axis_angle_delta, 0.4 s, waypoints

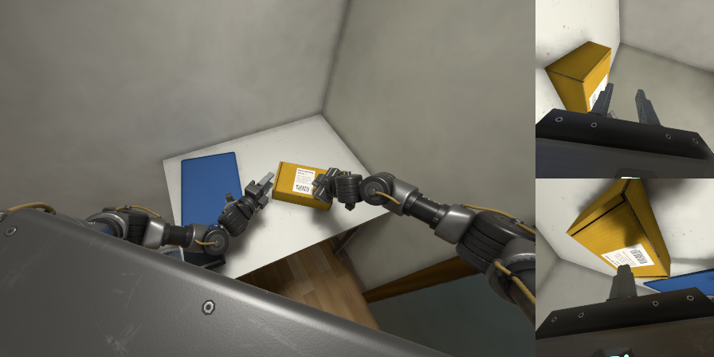R 599 -11 130, 48 41 -78, -87 32 -37, 0. L 548 151 148, 95 -27 -15, 16 1 99, 40. Base. Head 18 56. Camera 118 22 826, 53 17 -83, 30 -95 0

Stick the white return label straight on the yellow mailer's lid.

right position: 0.6 -7.1 4.5; rotation: 0.32 0.61 0.72 0.2; gripper: 4.0
left position: 0.0 0.0 0.0
base: 0.0 0.0 0.0
head: -0.2 0.0
